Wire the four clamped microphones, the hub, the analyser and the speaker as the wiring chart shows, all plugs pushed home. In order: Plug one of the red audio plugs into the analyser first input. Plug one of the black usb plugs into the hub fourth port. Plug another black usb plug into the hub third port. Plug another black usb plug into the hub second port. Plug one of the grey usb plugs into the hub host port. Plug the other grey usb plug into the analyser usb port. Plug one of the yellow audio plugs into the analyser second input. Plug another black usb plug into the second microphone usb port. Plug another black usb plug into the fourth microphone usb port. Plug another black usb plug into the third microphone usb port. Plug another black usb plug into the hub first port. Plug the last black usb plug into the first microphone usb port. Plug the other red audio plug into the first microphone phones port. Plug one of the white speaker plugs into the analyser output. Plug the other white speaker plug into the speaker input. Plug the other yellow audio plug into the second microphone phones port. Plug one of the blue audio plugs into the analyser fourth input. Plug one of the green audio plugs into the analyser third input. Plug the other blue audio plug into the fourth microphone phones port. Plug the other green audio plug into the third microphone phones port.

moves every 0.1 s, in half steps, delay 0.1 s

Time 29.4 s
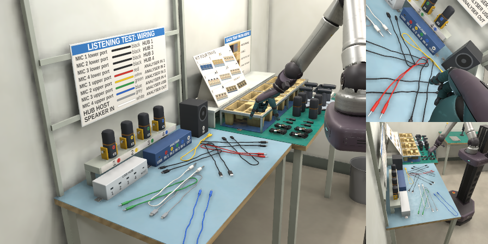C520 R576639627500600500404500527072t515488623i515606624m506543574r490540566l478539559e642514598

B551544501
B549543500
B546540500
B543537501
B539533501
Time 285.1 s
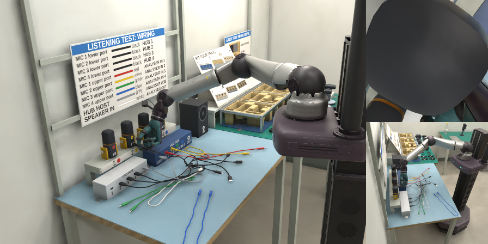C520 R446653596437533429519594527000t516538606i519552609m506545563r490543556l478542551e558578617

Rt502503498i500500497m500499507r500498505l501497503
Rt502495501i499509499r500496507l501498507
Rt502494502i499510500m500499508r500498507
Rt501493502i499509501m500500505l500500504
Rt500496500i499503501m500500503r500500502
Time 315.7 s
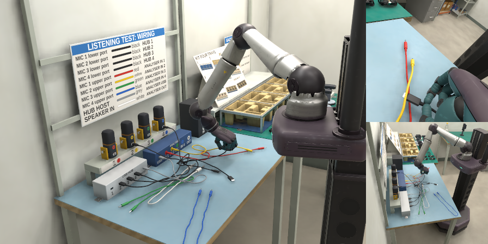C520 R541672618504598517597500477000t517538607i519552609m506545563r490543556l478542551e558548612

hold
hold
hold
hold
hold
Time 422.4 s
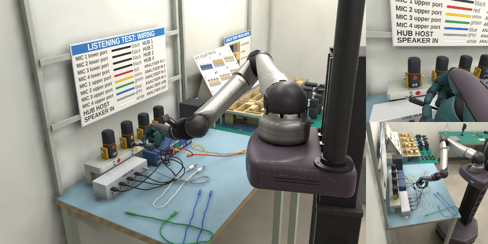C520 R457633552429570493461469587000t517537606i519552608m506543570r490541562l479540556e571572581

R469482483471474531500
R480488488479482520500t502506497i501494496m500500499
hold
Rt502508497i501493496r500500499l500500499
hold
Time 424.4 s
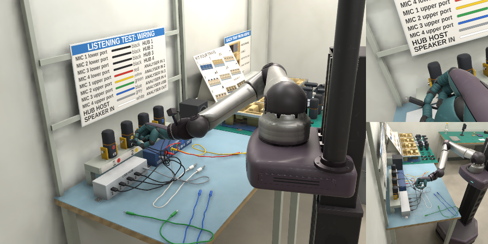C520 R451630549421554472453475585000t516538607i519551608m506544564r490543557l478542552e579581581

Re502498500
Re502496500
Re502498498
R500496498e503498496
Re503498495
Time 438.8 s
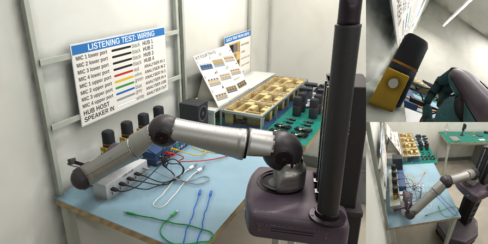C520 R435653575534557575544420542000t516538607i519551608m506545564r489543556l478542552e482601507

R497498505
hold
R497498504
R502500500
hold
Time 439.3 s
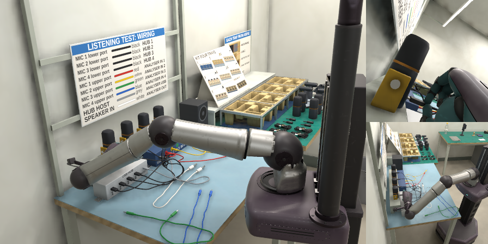C520 R435653575534557575543420542000t516538607i519552608m506545564r489543556l478542552e482601507

hold
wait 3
Rt504517489i504484488m500500499l500500499
R500496502t504518488i504483487
R497496504
R495496505
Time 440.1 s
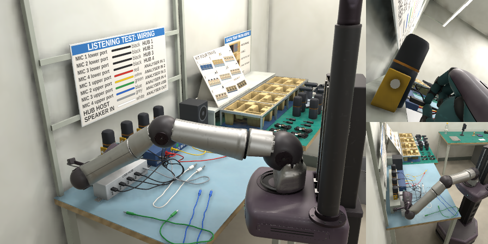C520 R435653575534557575544420542000t516538607i519552608m506545563r489543556l478542551e482601507

R492496509
R490496510
R488496510
R488498510
R488498510
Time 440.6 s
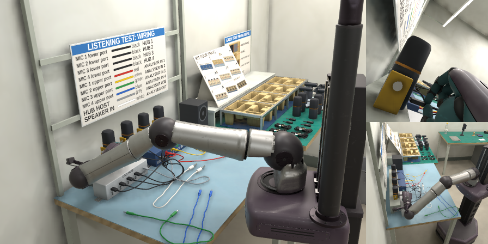C520 R433652576534557575543420542000t515538607i519552608m506545563r489543556l478542551e482603508

R492498509
hold
hold
hold
R497498504
R502498500i504483487
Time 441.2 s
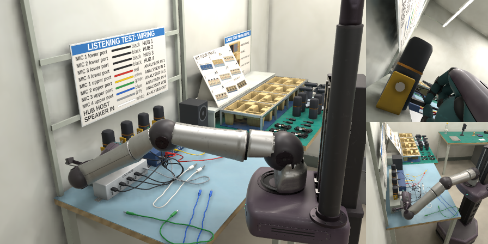C520 R433652576534557575543420542000t515538607i519552608m506545563r489543556l478542551e482605508

Rt504513492i503489491m500500502r500499502l500499501
Rt503503497i500501497m500499505r500499504l501499503
Rt502495500i499509499m500497508r501497507l501498507
Rt502493501i499509500m500499508r500498507l501499504
Rt502493501i499508501r500499505
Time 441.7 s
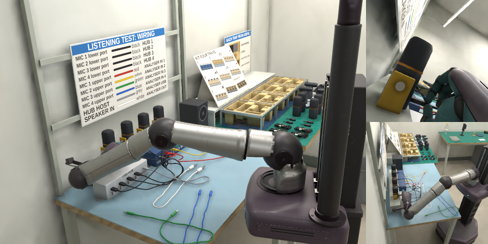C520 R433653576533557575543420542000t516538606i519555607m506543568r490541560l478540554e482603508

Rt503495501i500503501m500501503l500500502
Rm500500502r500500502
R504496499t500501500i500499500
R500486488498498502500l501500501
R497474473495496503500
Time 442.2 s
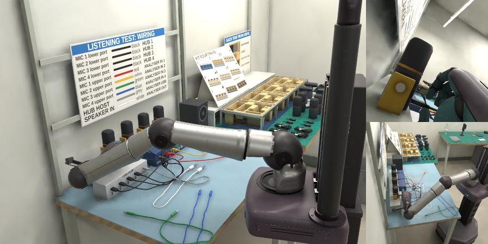C520 R433652576533557575543420542008t519530607i518562608m506543574r490540566l478540558e482603508

R507456457489486506500
R521442447482476509500l500499501
R543436450475462511500
R558440457469454512500
R570452469467444512500
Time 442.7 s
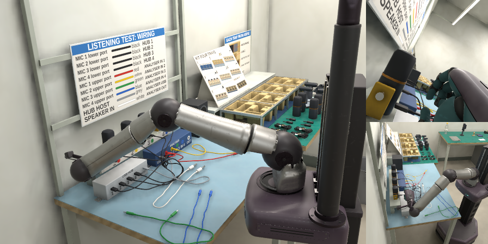C520 R435643568519566573540427556006t518532607i518562608m506543574r490540566l479539560e490574504

R579462482468438508500
R583474495471434504500
R585484503473430503500
R585492512478428499500
R585496515480428498500
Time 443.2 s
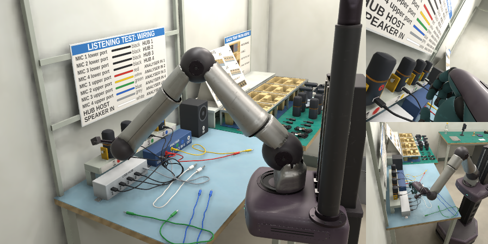C520 R449637565486580559511442581006t518532607i518562608m506543574r490540566l479539560e517545505

R584500519480428496500
R582502519480428496500
R578504518483432494500
R572504517485438493500
R564504515488444491500
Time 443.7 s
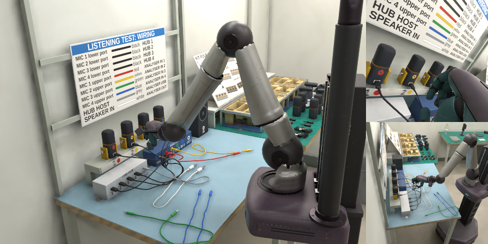C520 R463637568464586536469452582006t518532607i518562608m506543574r490540566l479539560e540533508

R558502516489448492500
R552502515491452492500
R548500514493454493500
R546500514493456493500
R546500514493456493500
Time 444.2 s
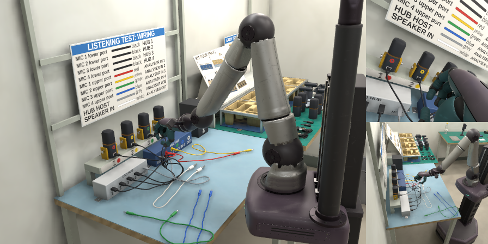C520 R472637571459590518442459571006t518532607i518562608m506543574r490540566l479539560e551531512

R546500514493456493500
R544500515493456493500
R546500516496452491500
R550500514496450491500
R554502515494444489500
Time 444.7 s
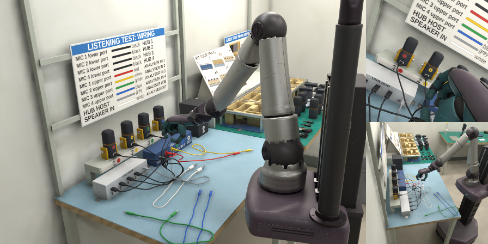C520 R481637573461592503421465551006t518532607i518562608m506543574r490540566l479539560e560531519

R560500516495438487500
R568498518495432483500
R572486519498430481500
R573484523500428482500
R566490534499426484500
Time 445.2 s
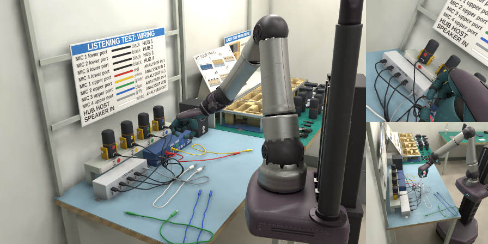C520 R493637576471595487405473514006t518532607i518562608m506543574r490540566l479539560e563534527

R562506545501426486500
R560524553500426488500
R558536555502424488500e487566602
R556544556504424491500
R556548556506426491500
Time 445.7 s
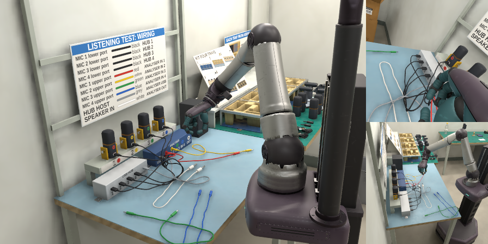C520 R507639586492597478410484460006t518532607i518562608m506543574r490540566l479539560e560545547

R556548554506426491500e458572575
R555548552508426491500e440570561
R555548552507426493500e427568548
R555548552509426494500e424566540
R555548552509426494500e424564531
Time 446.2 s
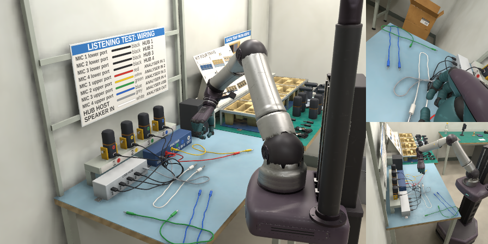C520 R518648597507598482437490423006t518532607i518562608m506543574r490540566l479539560e553557558

R555548550509426494500e426562523
R555548550511426496500e429556516
R557548551511426498500e425554505
R559548551513424499500e419550498
R557546549510426500500e418548489
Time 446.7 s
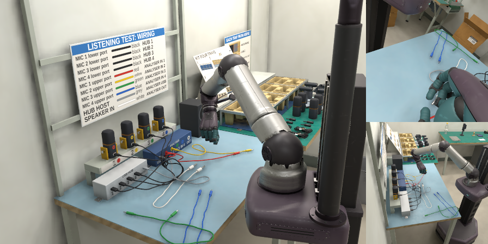C520 R530658608516599494483497402006t518532607i518562608m506543574r490540566l479539560e539569563

R556542546510428500500e423544486
R552538543510434502500e436538485
R545534538510444502500e448532485
R538528532508454502500e462524486
R530522525508464502500e471518490
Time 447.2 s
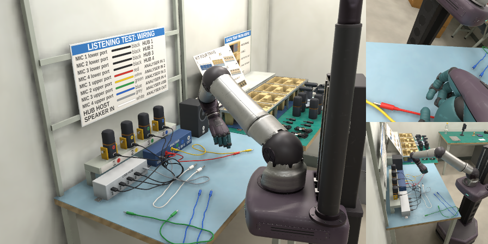C520 R540667618514599508530504405006t518532607i518562608m506543574r490540566l479539560e525578561

R521516517506474501500e481510492
R514508509504484501500
R507502504
hold
hold
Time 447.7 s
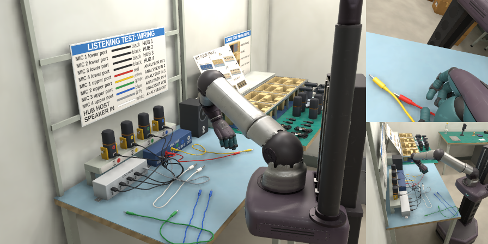C520 R544671622511598514547507412006t518532607i518562608m506543574r490540566l479539560e521580559

hold
hold
hold
R501498496
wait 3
R512510502e493516505
R523522507e490530508
R533534509500502498500e487546514
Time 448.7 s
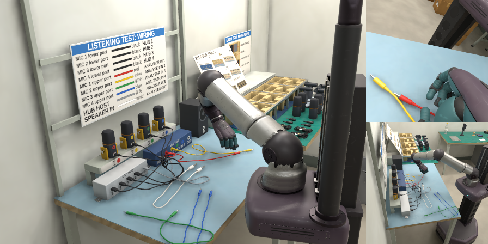C520 R545671622511598514547507412006t518532607i518562608m506543574r490540566l479539560e521580559

R536540512e489550514
R529540508e489548514
R520536504e488540508
R510526500e487532503
R504514499e488522500
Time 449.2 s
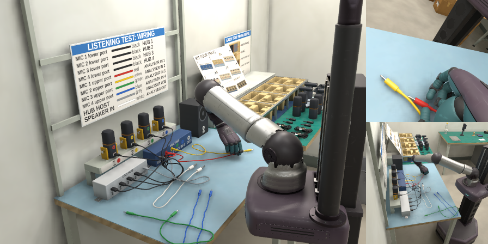C520 R550679624512598514546507411006t518532607i518562608m506543574r490540566l479539560e518589562

R500506498e492512498
Re496508501
hold
Rt499504500i500495500
hold
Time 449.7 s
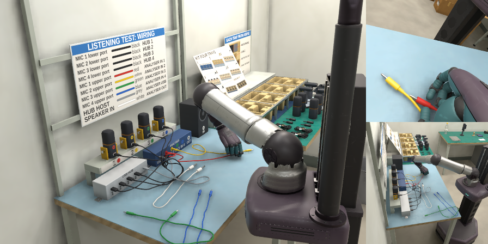C520 R550680624512598514546507412004t518533606i518561608m506543574r490540566l479539560e517592562

Ri501495500
Rt500499500i501495500
Ri501495500
Rt500502498i500497498
Rt500511495i501491494m500500498r500500497l500501498
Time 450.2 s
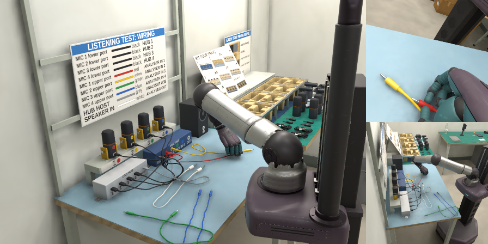C520 R550680624512598514546507411001t518533606i519554608m506543574r490540566l479539560e517592562

Rt501517491i503486490m500500497l501500497
Rt502518490i504485489m500500497r500500497l501501497
R503496496t502518490i504484489m500500497r500500497l501501497
R502490498m500500497r500500497e493504496
R502480498m500500497r500500497l500500498e489504494
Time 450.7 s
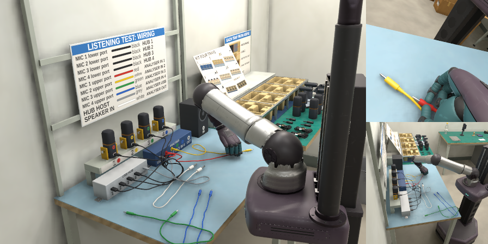C520 R550680624512598514546507412000t518536606i519553608m507543570r490540562l479540555e517592562

R500472498t502518490m500500497r500500497l500500498e488502491
R500458498e484498487
R500448498m500500497r500501497l500501498e484494487
R500458498e488498491
hold
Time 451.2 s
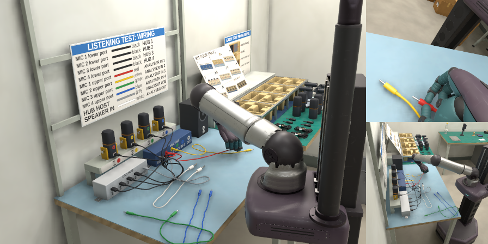C520 R550674624512598514546507412000t518536606i519554608m507543565r490540558l478541552e514592560

R502490498m500501498r500501499l500501499
hold
hold
Rm500501499r499502499
R500490488500504498500
R498478471501512496500
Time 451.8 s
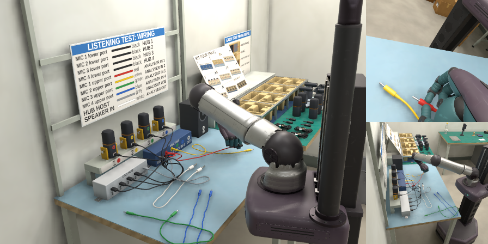C520 R551672624513598514546507411000t518536606i519554608m507545563r490542556l478542551e513591559

R497460446499522494500
R496444422500532492500
R494430401499540487500
R493420384497546485500
R489416375495552485500
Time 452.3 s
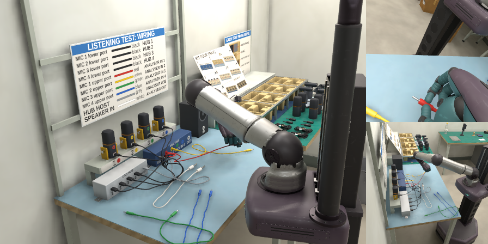C520 R550662611520597511529505404000t518536606i519554608m507545562r489543556l478542551e508582549

R484416370495556487500
R472422368495562487500
R462430366494566489500
R452440366494570491500
R444450368495572493500e495440417
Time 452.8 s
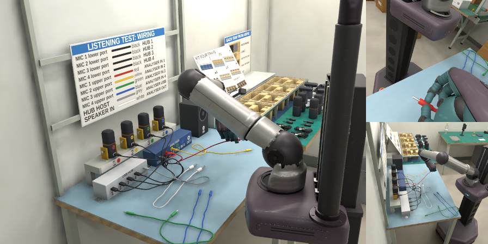C520 R546648588530595500494502400000t518536606i519554608m507545562r489543556l478542551e504573537

R437456371495574493500e519416416
R433460372495574495500e538404414
R429464377495574495500e555398413
R426468383495574497500e567402412
R422470394496574499500e572410411
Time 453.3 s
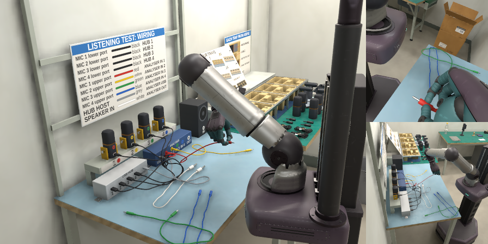C520 R534639561530594482447501415000t518536606i519554608m507545562r489543556l478542551e507557520

R418474403496574499500e565426405
R414476413498574502500e557442402
R410480420498574502500
R407482428500574502500
R406484432502576502500e549474381
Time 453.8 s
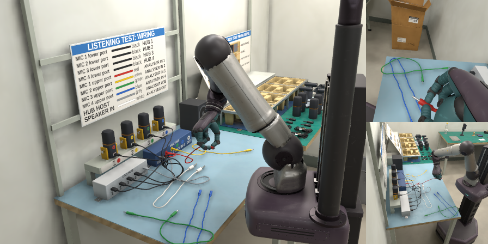C520 R516634541518593468412501453000t518536606i519554608m507545562r489543556l478542551e519542500

R405484435502576502500e544486368
R405484435502574502500e538502355
R408486442502574500500
R410488449504574501500
R414488462504574501500
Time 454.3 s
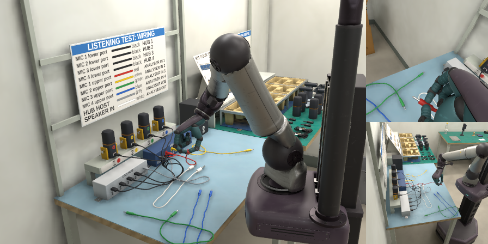C520 R496632528500594465400501502000t518536606i519554608m507545562r489543556l478542551e527540474

R417490475506574501500
R423492488506574501500
R427496499506574501500
R431498510506574499500
R435500519506574499500
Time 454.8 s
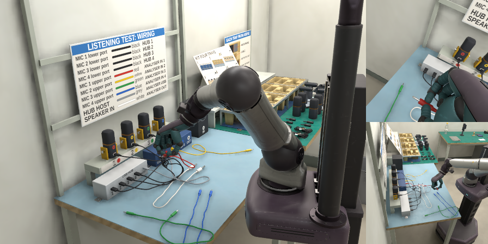C520 R478630523484595472414501552000t518536606i519554608m507545562r489543556l478542551e528555444

R437502528505572497500
R439506536505572497500
R449504539504564499500e437636460
R465504530502546498500e412688470
R483504515e418688483
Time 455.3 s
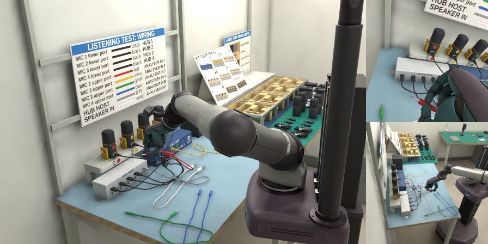C520 R464631530475596487453500588000t518536606i519554608m507545562r489543556l478542551e518583429

R493504505e445632497
R500502502500502500500
hold
hold
hold
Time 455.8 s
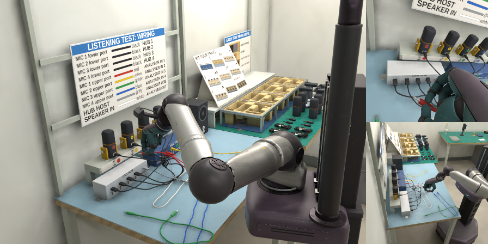C520 R463632531475596489459500591000t518536606i519554608m507545562r489543556l478542551e511600429

hold
hold
hold
R504498503
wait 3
R504500503504496511500
R506500501510492522500
R508502500513490537500
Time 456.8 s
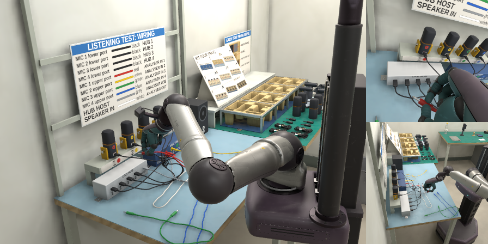C520 R462631531473596490458498591000t518536606i519554608m507545562r489543556l478542551e511600429

R510502500515490544500e524536472
R510502500515492546500e521542478
R510500502514494540500
R508500502508496528500
R506498501505498515500
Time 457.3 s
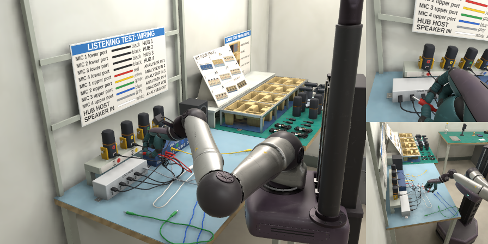C520 R463632531448585496456477587000t518536606i519554608m507545562r489543556l478542551e515606425

hold
hold
hold
hold
Re509472498
Re523420499
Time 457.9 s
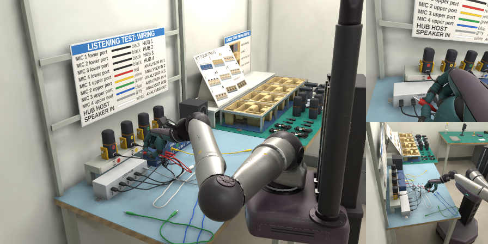C520 R463631531444583497456474586000t518536606i519554608m507545562r489543556l478542551e516608424

Re538370504
Re550342514
Re557336528
Re559342541
R502500500e560352553
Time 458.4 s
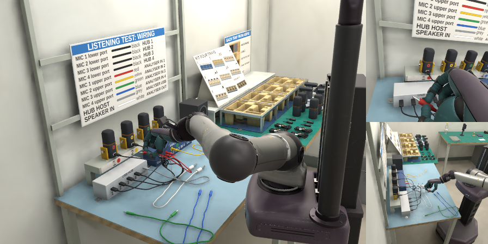C520 R463631531444583497456474586000t518536606i519554608m507545562r489543556l478542551e522584426

Re559364561
Re555378569
Re553390572
Re548404573
Re544418572
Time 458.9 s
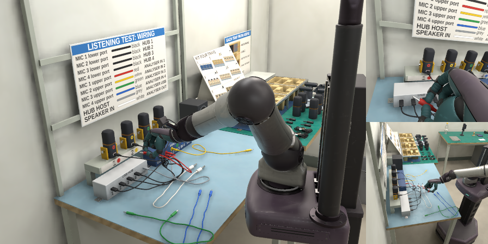C520 R463631531444583497456474586000t518536606i519554608m507545562r489543556l478542551e534557438

Re540430572
Re537440569
Re533448566
Re532454564
Re528460561
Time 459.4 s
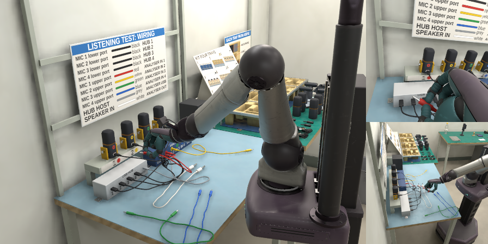C520 R463632531444583497457474586000t518536606i519554608m507545562r489543556l478542551e542543452

Re527464559
Re525468558
Re523470558
Re523474558
Re523476558
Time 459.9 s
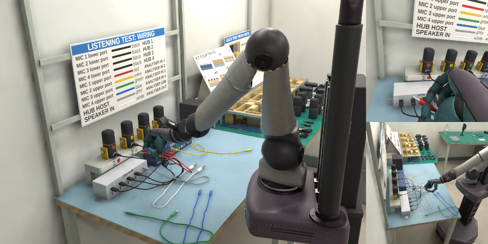C520 R463632531444583497457474586000t518536606i519554608m507545562r489543556l478542551e547535464

Re523478558
Re519482549
hold
hold
hold
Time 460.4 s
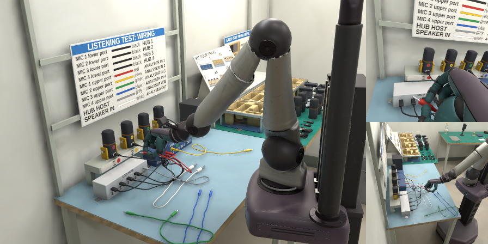C520 R463632531444583497457474586000t518536606i519554608m507545562r489543556l478542551e551531474

hold
hold
R496502511499508496500
R489506522500518492500
R480510537499530487500
R473514550497540483500
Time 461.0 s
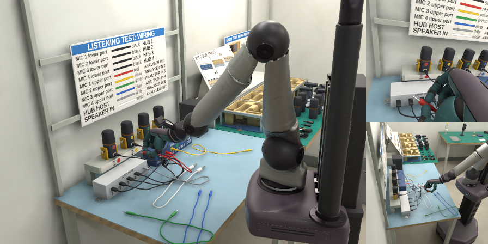C520 R462633534447585501463476590000t518536606i519554608m507545562r489543556l478542551e546534468

R467516561494548480500
R462518568490554478500
R459520571488560477500
R456520575486562479500
R458522577484564478500
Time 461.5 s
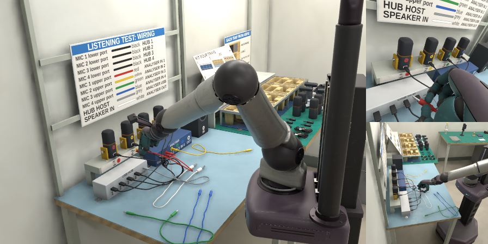C520 R455636546461591511491484598000t518536606i519554608m507545562r489543556l478542551e527550451

R460524577482562480500
R464524574481560482500
R467522569483556484500
R473518562484550487500
R477514554486544491500
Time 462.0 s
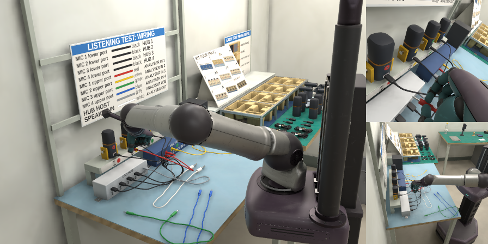C520 R447641561478597513531495595000t518536606i519554608m507545562r489543556l478542551e501575453

R483512543487534493500
R487508532489526496500
R494504519
R498502510
hold
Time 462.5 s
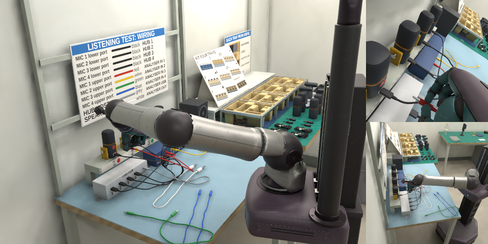C520 R444643568485598509550500587000t518536606i519554608m507545562r489543556l478542551e491582465

hold
hold
R488506510
R472514519
R457518528
R452518533
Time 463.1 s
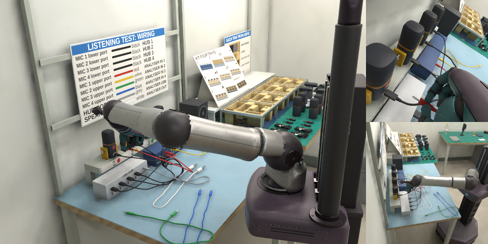C520 R441644570485598509550500587000t518536606i519554608m507545562r489543556l478542551e490583468

R457514530
R466508526
R480504516
hold
hold
